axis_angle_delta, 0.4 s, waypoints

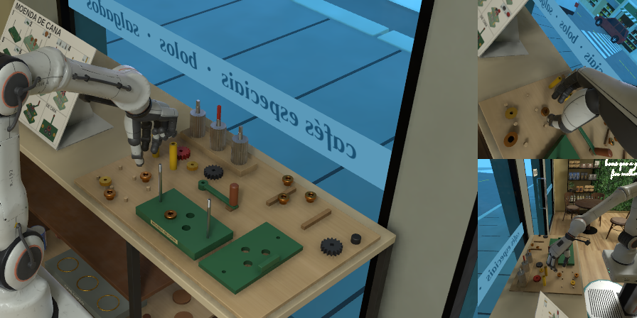R 550 212 104, -1 0 -100, 87 50 -1, 43, tips 21 35 177, 34 99 178, 9 99 178, -14 57 93, -31 55 85. Base. Camera -379 -1063 1176, 58 58 -57, 73 -68 5

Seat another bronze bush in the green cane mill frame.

position: 0.0 0.1 -2.2; rotation: 0.85 -0.51 -0.07 0.8; gripper: 4.2; thumb: 0.0 0.1 0.0; ring: 0.0 0.0 0.0; little: 0.0 0.0 -0.1
base: 0.0 0.0 0.0
